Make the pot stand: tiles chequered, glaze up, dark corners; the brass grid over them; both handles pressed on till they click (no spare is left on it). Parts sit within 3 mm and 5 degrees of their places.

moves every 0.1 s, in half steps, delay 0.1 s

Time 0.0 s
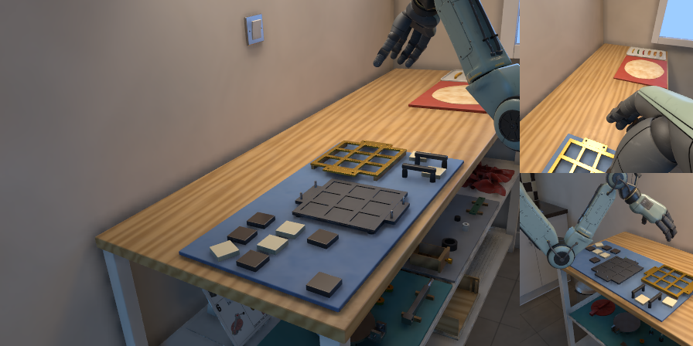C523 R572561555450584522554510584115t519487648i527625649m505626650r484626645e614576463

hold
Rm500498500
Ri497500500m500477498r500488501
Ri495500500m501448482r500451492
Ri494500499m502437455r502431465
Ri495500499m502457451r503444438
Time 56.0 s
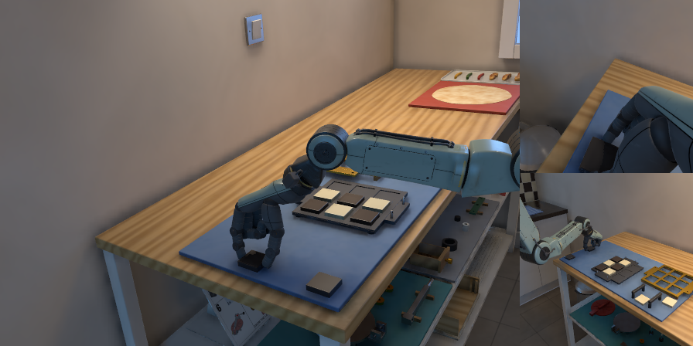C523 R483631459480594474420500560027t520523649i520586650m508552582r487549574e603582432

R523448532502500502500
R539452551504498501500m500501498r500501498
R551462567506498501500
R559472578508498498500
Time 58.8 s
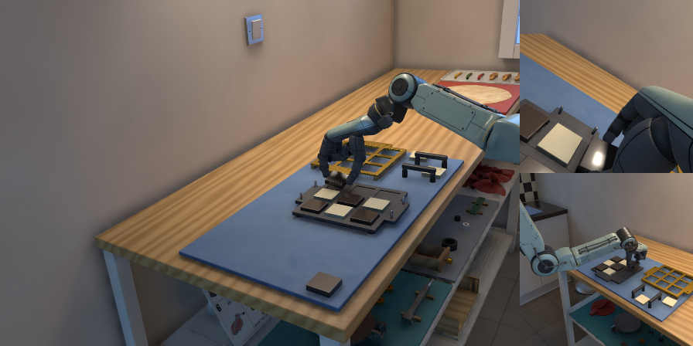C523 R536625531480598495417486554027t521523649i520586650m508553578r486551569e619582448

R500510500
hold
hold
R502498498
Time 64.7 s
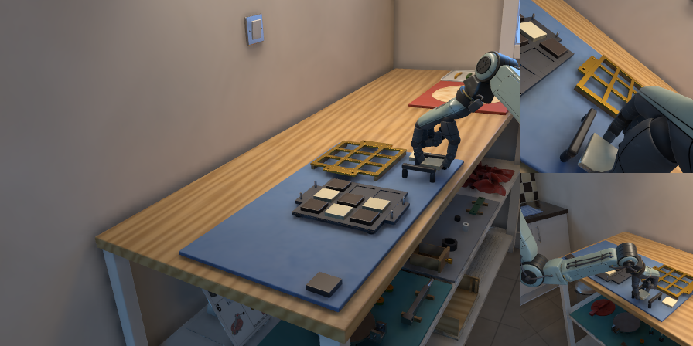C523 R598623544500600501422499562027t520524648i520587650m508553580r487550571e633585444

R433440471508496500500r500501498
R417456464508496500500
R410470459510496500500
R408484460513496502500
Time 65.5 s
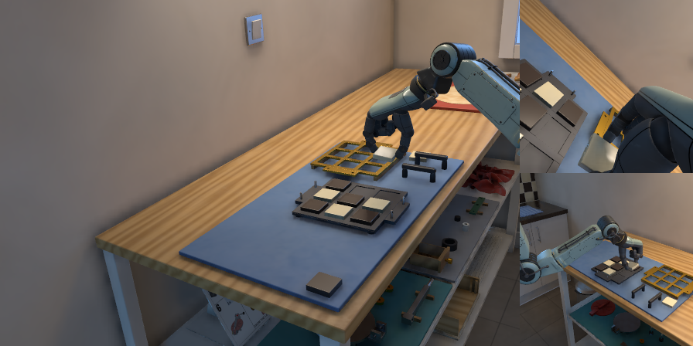C523 R562610528499599517419490557027t520524648i520587650m508554578r487551569e629586435

R424540467509496502500
R453544479507498503500
R482542489504498501500
R497526496
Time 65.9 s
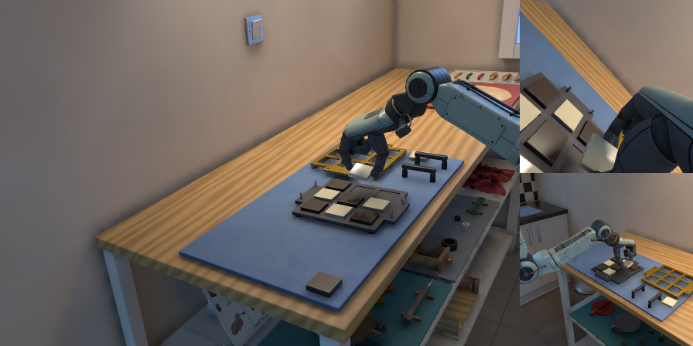C523 R549619522499597523418486555027t520524648i520587650m508554578r487551569e628587431

R500508500
hold
hold
R500512500
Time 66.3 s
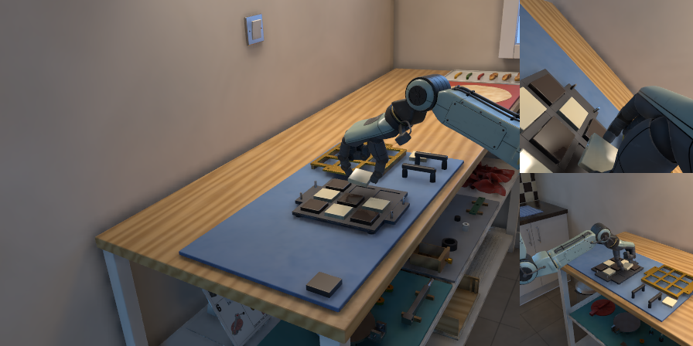C523 R548621522498597523417486554027t520524648i520587650m508554578r487551569e629587430

R500522500500502500500
R502524500
R500520500
R500516500
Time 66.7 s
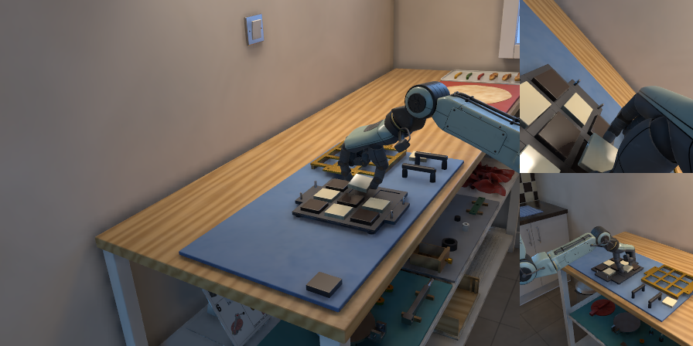C523 R548625522499597523418486555027t520524648i520587650m508554578r487551569e629587429

R500510500
R500506500
hold
R501502496
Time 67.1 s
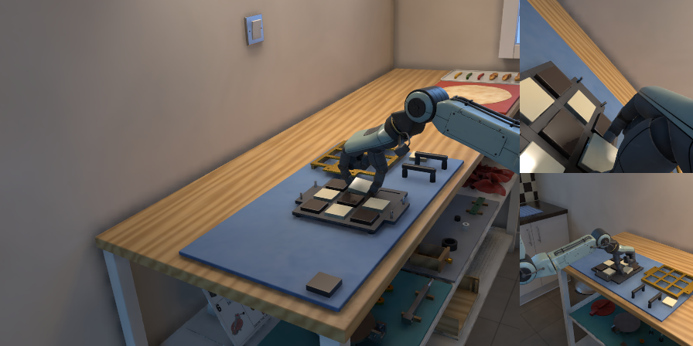C523 R548627522499597523418486555027t519524648i520587650m508554578r487551569e629587429

R501502494
R501502494
R503500493t502505500i500493499
hold
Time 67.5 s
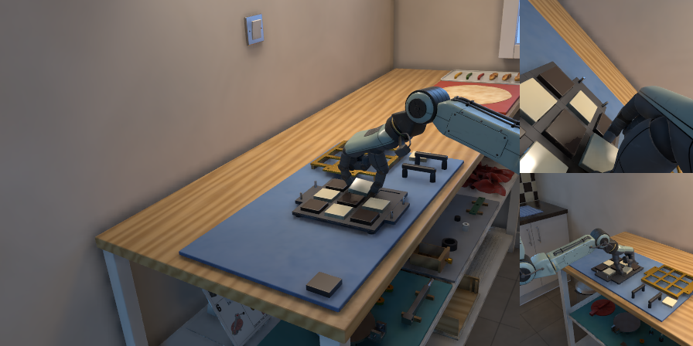C523 R549627521499597523418486555027t519524648i520587650m508554578r487551569e630587428

hold
R500502498
hold
Rt502504499i501495499
R500504502489500498500t501501500i500498500
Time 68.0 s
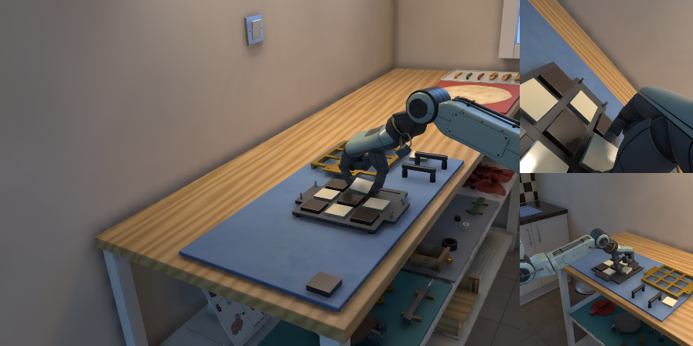C523 R549627521499597523418486555027t519525648i519588650m508554578r487551569e630587428

R499506506481502498500t500499500i500501500
R499506504485502499500
R498500502t500498500
R500486498i500501500
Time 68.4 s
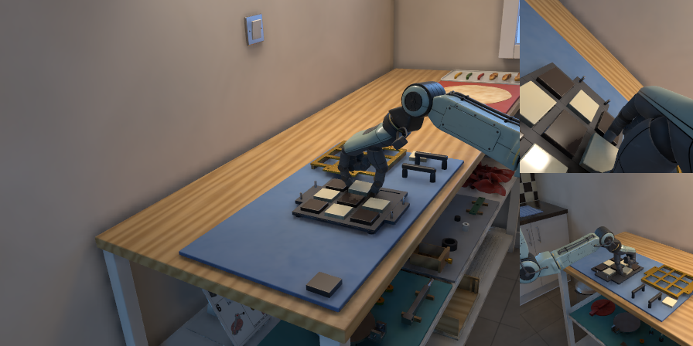C523 R549627521500599514418492557028t518524648i519589650m508554578r487551569e628586432

R498470492t501497500i500502500m500500501r500500501
R488464470496500503500m500499505r500498505
R476470442491500504500m500500507r500498507
R467480421489500504500m500500507r500499507
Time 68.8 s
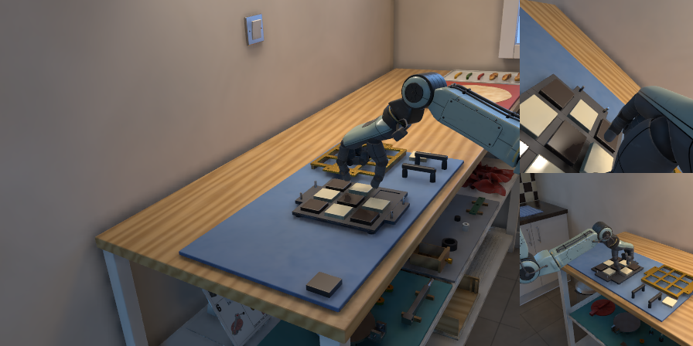C523 R547621516499599512418492557031t519522648i519591650m508553581r487549572e628587432

R464486412489500504500m500499506r500500505
R463488408487500507500m500499504r500500503
R465492407487500507500r500500502
R463496408487500507500
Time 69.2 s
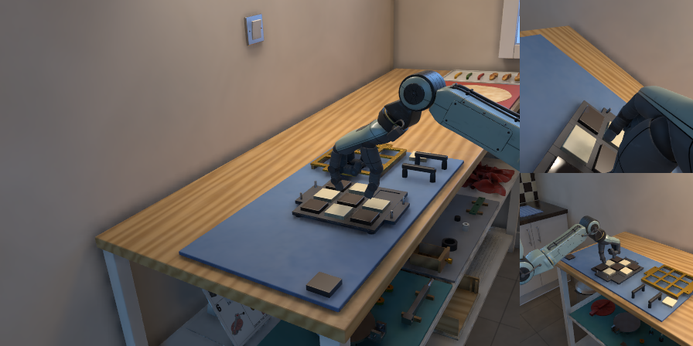C523 R539618496495600503419494558031t519521648i519591650m508552589r487549579e630587426

R463498408487500507500
R463498408485500507500m500500501
R463500408485500507500
R463502408487500507500
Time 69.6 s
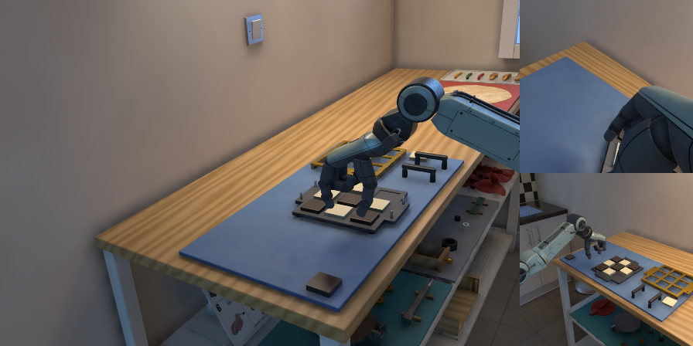C523 R531618475490599494419496559031t519521648i519591650m508552589r487549579e634587422

R463504408487500507500
R463506408485500507500
R463508410485500507500
R464512412487500507500
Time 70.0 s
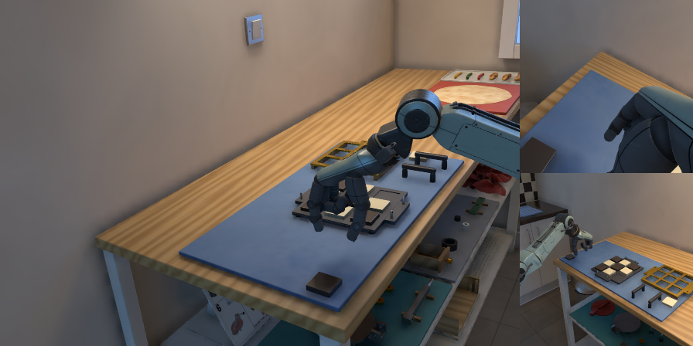C523 R522619453486598484420498559031t519521648i519591650m508552590r487549579e636587421

R466514415487500507500
R475518436489500504500
R483520458493500504500
R492512481
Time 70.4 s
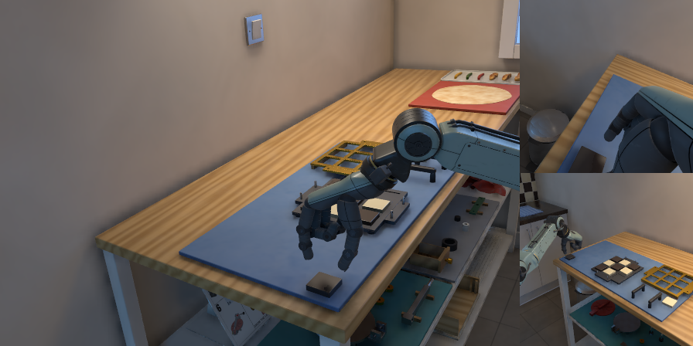C523 R516622437482596477420500560031t519521648i519591650m508552590r487549579e636587421

hold
R500500500
hold
R501498504
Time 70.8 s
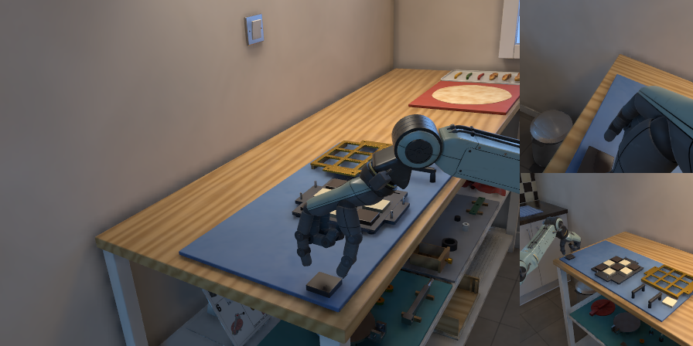C523 R515623435481595476420499560031t519521648i519591650m508552590r487549579e636587421

R508482519500496498500
R516468538499492496500
R527466564497488495500
R537474582496484493500
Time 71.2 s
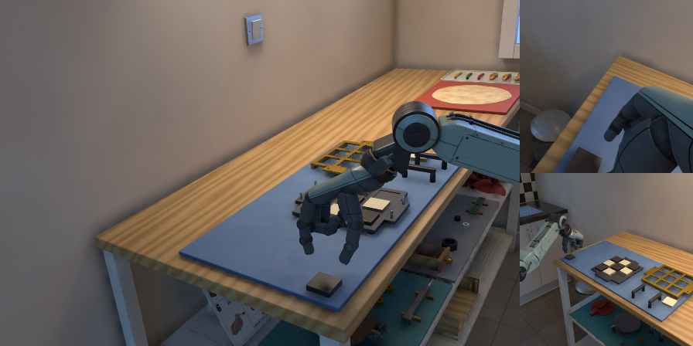C523 R518619441484595475417501556031t519521648i519591650m508552590r487549579e635587422

R541480592498482492500
R540486594498482492500
R539490592498482490500
R541492592498482490500
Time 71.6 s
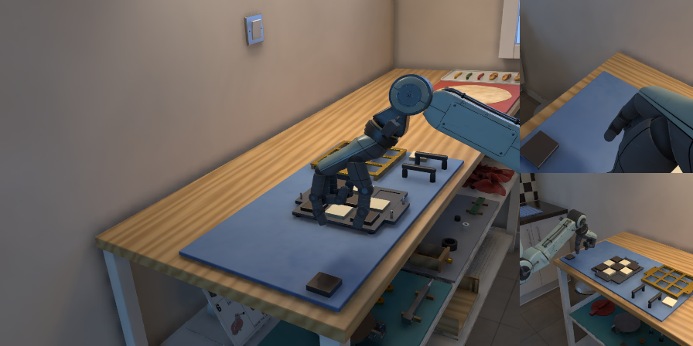C523 R527615461493595471411507545031t519521648i519591650m508552590r487549579e630587424

R542496594498480490500
R542498594498480490500
R540500594498482490500
R539502592498482492500
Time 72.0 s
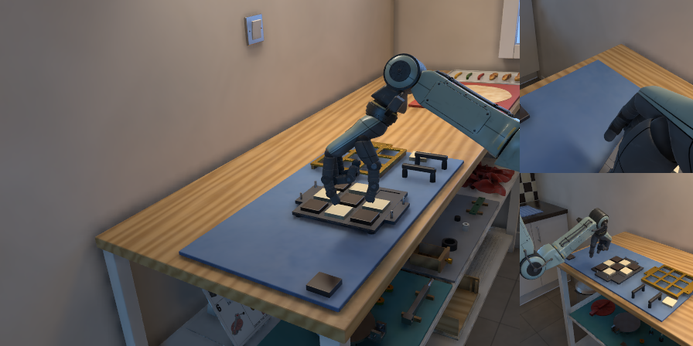C523 R537614482504595469406514531031t519521648i519591650m508552590r487549579e622586435

R541504592498482492500
R541506592498482490500
R539508590498482490500
R536512585500484492500
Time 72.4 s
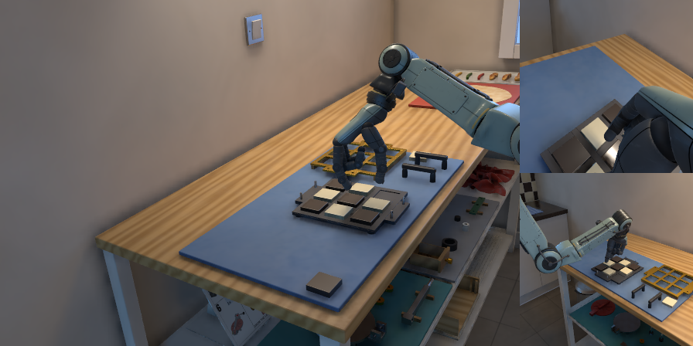C523 R546615502514594468403520517031t519521648i519591650m508552590r487549579e616581450

R529518563501488494500
R519522541501492496500
R508526519502496498500
R503526504
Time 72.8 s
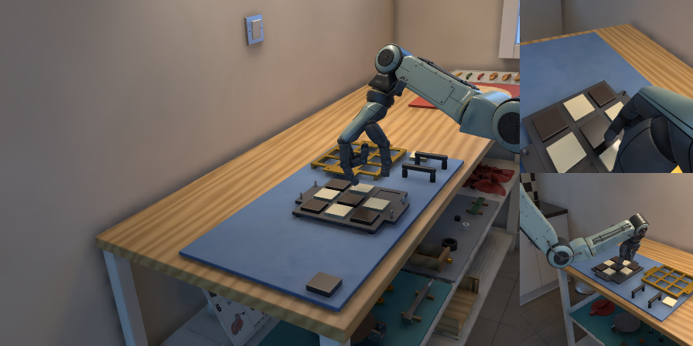C523 R552619515520593469403524508031t519521648i519591650m508552590r487549579e612576462

R500524500
R500520500
R500514500
R500508500
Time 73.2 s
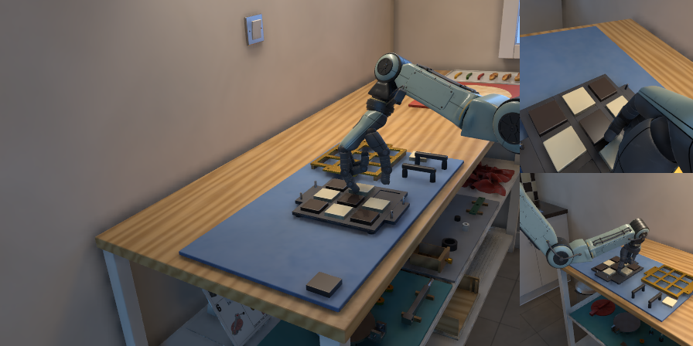C523 R552624515520593469403524508031t519521648i519591650m508552590r487549579e613576462

hold
R502502500
hold
R500500502
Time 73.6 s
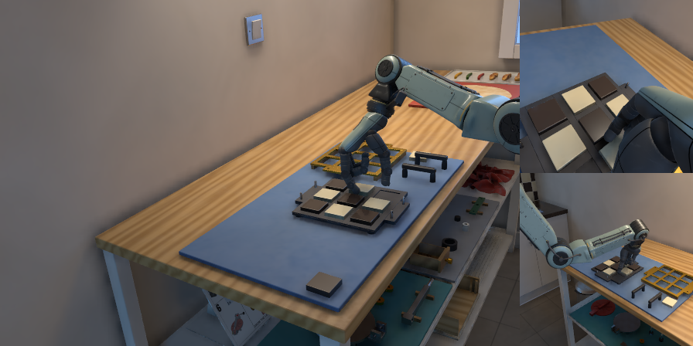C523 R552625515520593469403524508031t519521648i519591650m508552590r487549579e613577461

R500500502
R500498500
R500488500
R500478500
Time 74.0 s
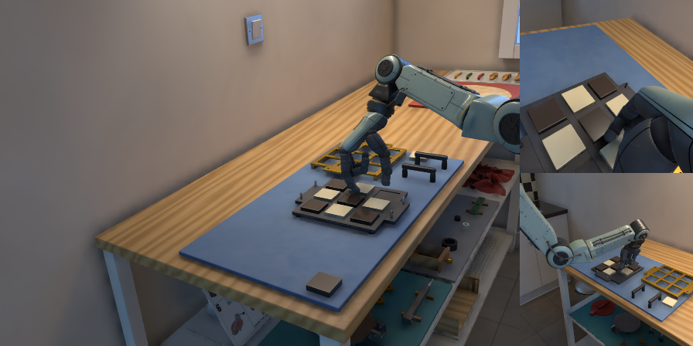C523 R552625516520593469403524508031t519521648i519591650m508552590r487549579e613576461

R500472498
R497474496
R498484498
hold
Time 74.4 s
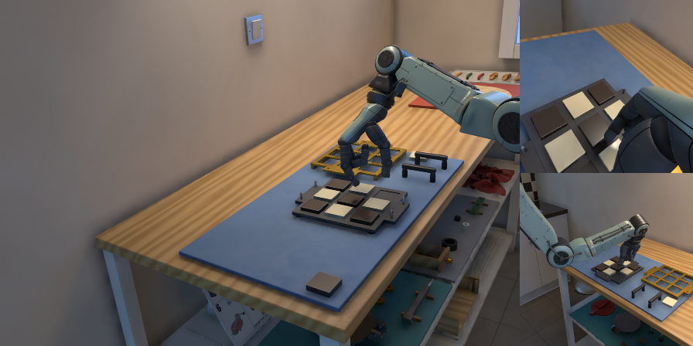C523 R552619515520593469403524508031t519521648i519591650m508552590r487549579e613576462

hold
R489494476500504502500t500498501i500502500
R477490450501510504500t500496501i500504500
R469490427501514506500t500497500
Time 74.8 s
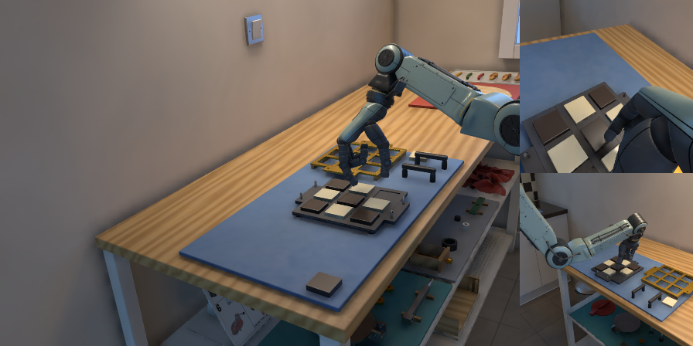C523 R550618512519593469403523511033t519520649i519592650m508552590r487549579e613577460

R462492414502516508500
R461494408502518508500
R459496408502518508500
R459498410502518508500
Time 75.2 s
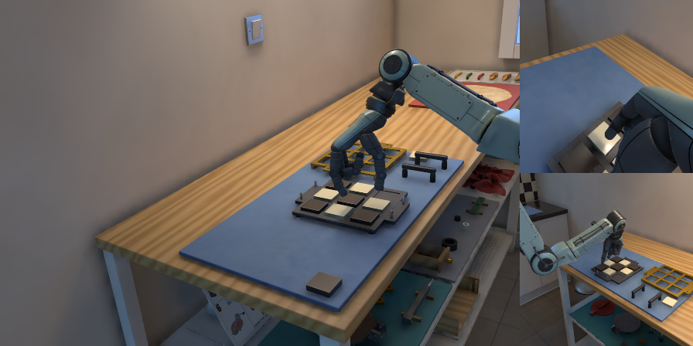C523 R542616493510595469404518524037t519518649i519595650m508552590r487549579e617583446

R459500408502518508500
R461500408502518510500
R461502408502518510500
R461504410502518510500
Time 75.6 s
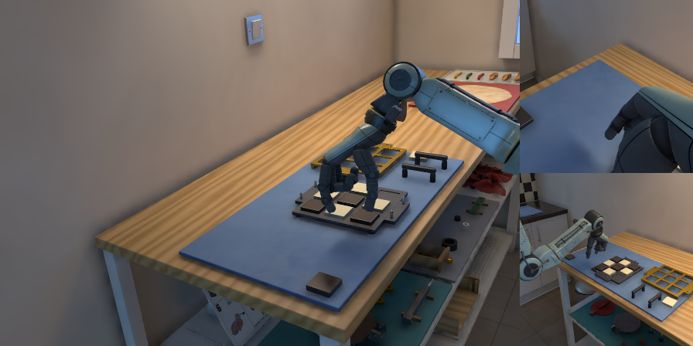C523 R532616472500596470408511537037t519518649i519595650m508552590r487549579e624586432

R459504410502518508500
R459506410502518508500
R459510408502518510500
R462516412502518510500
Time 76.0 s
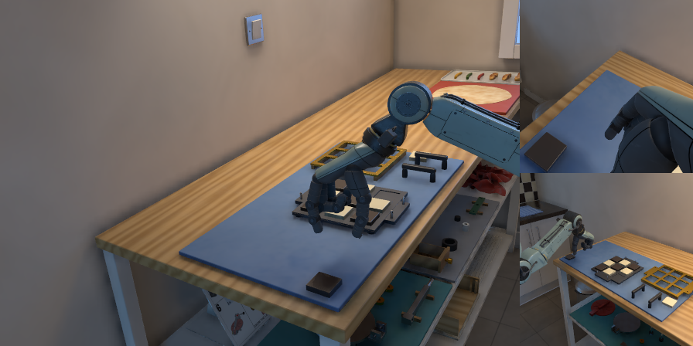C523 R523618452490596473414505550037t519518649i519595650m508552590r487549579e631587424

R465518417502516508500
R473522438499512506500
R484526462499506504500
R492518483
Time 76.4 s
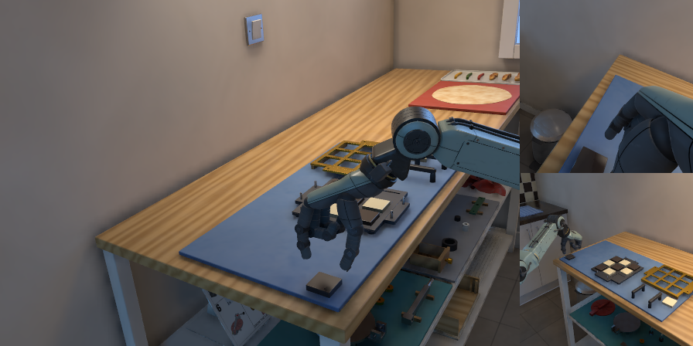C523 R516622436483595476419500559037t519518649i519595650m508552590r487549579e635587422

R497506496500502502500
hold
hold
R500514500
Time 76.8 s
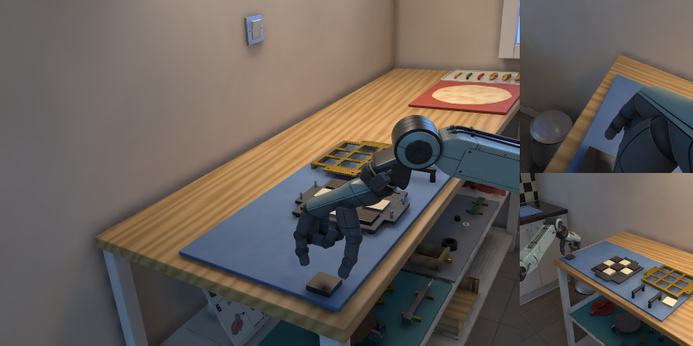C523 R515623435481595476420499560037t519518649i519595650m508552590r487549579e636587421

R500530500
R500534500
R500530500
R500524500
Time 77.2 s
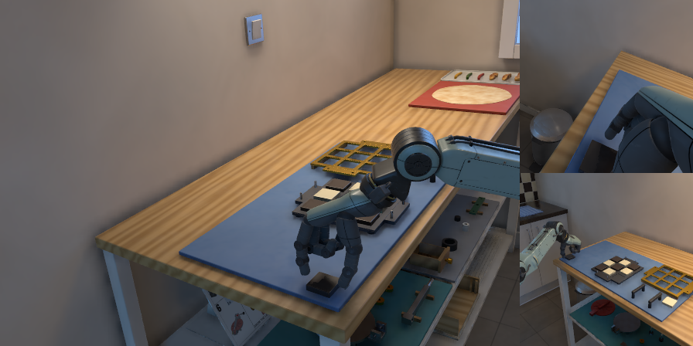C523 R515629435481595476420499560037t519518649i519595650m508552590r487549579e637587421

R500516500
hold
hold
R500506500500500500500
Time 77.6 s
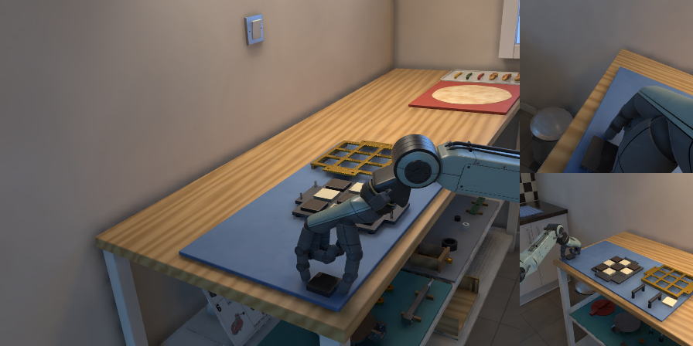C523 R515632435481595476420499560037t520518648i519595650m508552590r487549579e637587421

hold
Rt499502501i500498500
Rt499506500i500494500
Rt499509500i500491500
Rt499511500i500494500
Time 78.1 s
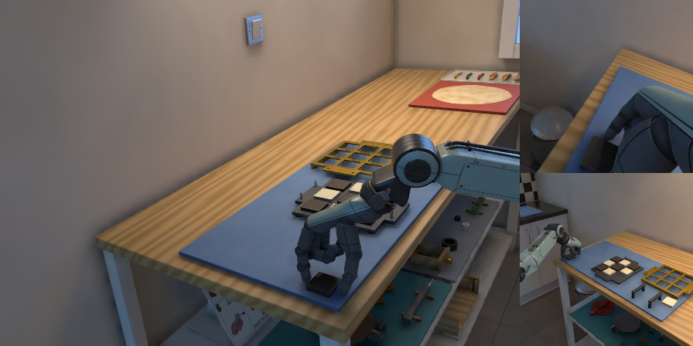C523 R515631435482595476420500560035t520518649i519592650m508552590r487549579e637587421

Rt500505500i501494500
Rt499500500i500498500
Rt500503499i501495499m500500499r500500499
Rt500507499i501493499m500499496r500500496
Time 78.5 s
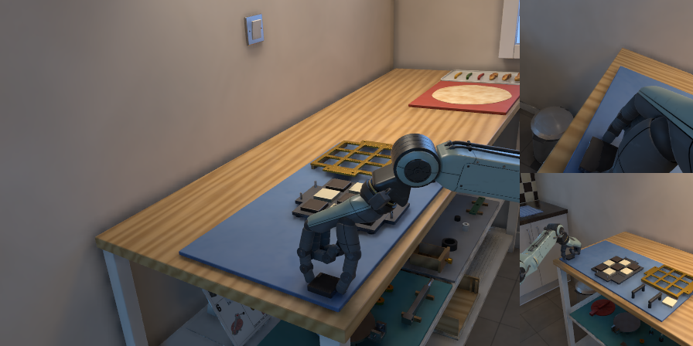C523 R515631435482595476420500560028t520522649i520587650m508552590r487549579e637587421

hold
Rm500500496r500500496
R500504500t499508499i500494499m500500496r500500497
R500488500m500500496r500500497
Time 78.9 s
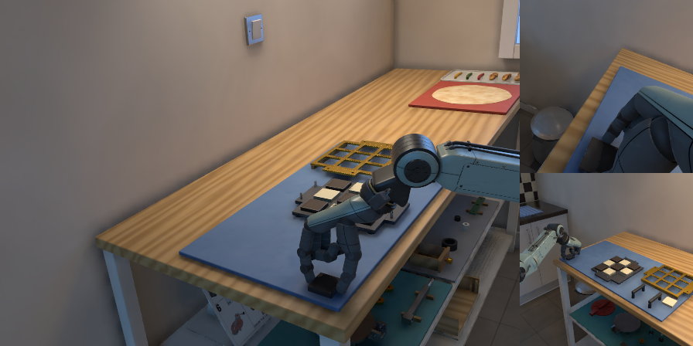C523 R515632435482595476420500560027t520522649i520585650m508551585r487549575e637587421

R503470505t500508499m500500496r500501497
R513456524502500502500
R528450545504500501500t501508499m500501497r500501498
R542458565506498501500
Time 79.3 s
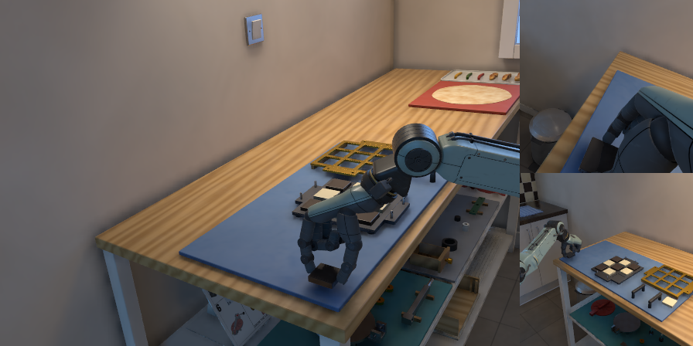C523 R516626438481595477420499560027t519522649i520585650m508552580r487550571e638587421

R549468580506498499500
R552478585506498499500
R551482588508498500500
R552488585508500500500
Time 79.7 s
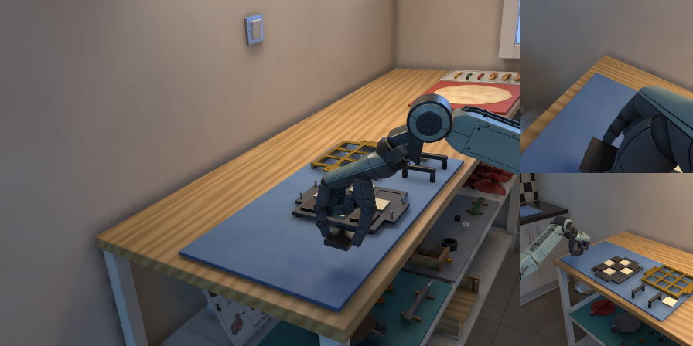C523 R526618454481596480419496559027t520522649i520585650m508553578r487550570e641587419

R554490585508500498500
R553494587508498498500t501508499m500501499r500501499
R553496589508498500500
R553498587508500500500
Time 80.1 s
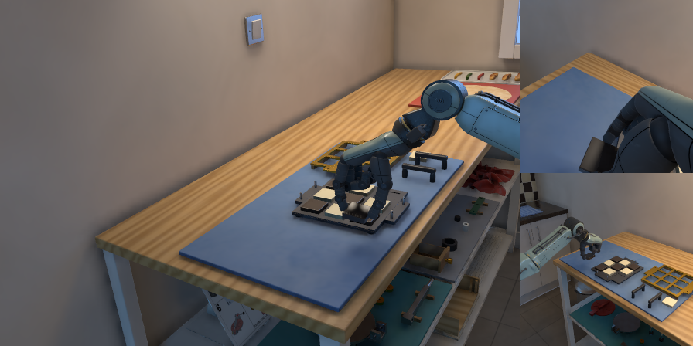C523 R538616474481597485418493557027t520522649i520585650m508553578r487550570e641587417

R553500587508500498500
R553502587510500498500
R553504587510500498500
R552510583508498498500
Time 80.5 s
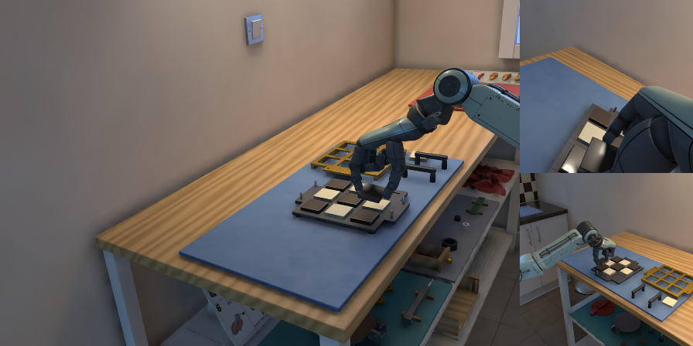C523 R550616494481598491418489556028t520522649i520585650m508554578r487551569e637587419

R547514580508498498500
R537518560506500499500
R524520540
R512512518502500500500
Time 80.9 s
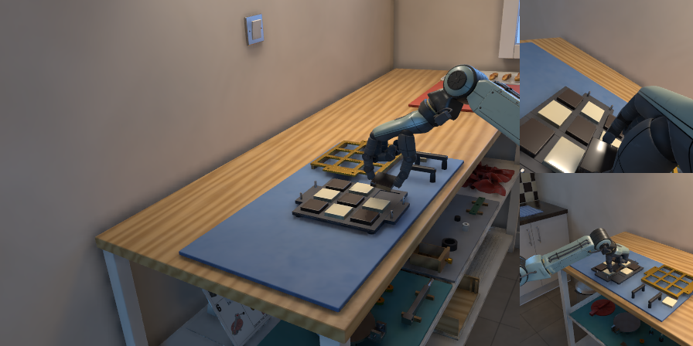C523 R560619511481598496417486554028t520522649i520585650m508554578r487551569e634587425

hold
hold
hold
R498512500502504498500
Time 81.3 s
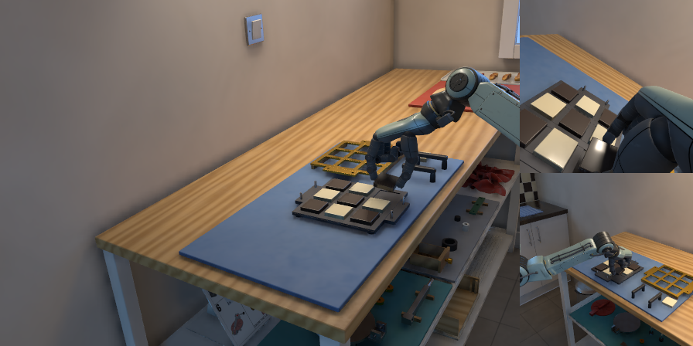C523 R561621513481598496417486554028t520522649i520585650m508554578r487551569e633587426

R496522501502506498500
R496522499500504498500
R500518498
R500514500
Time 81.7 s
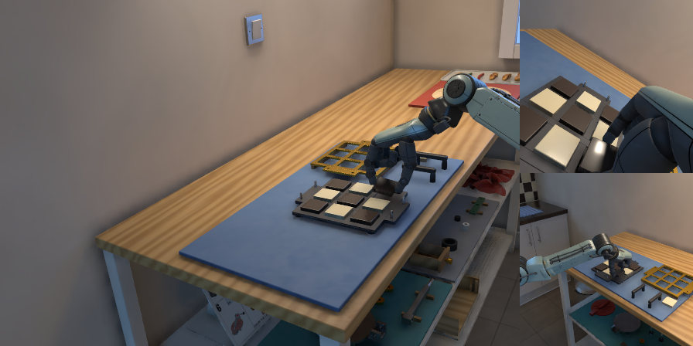C523 R561624513482598497419487557028t520522649i520585650m508554578r487551569e634587425

R500512500
hold
hold
R501498496
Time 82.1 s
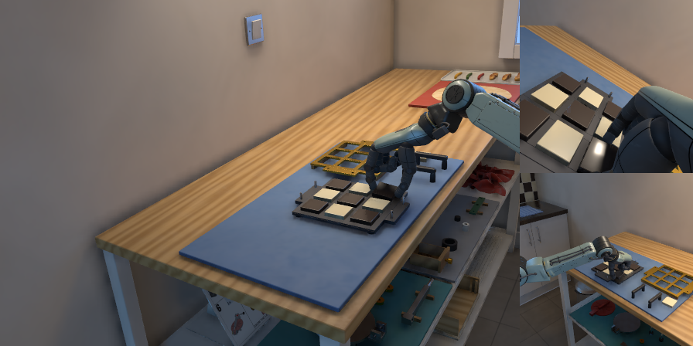C523 R561627513482598497419487557028t520522649i520585650m508554578r487551569e634587425

R501500494
R501500494
R501500494t503508499
hold
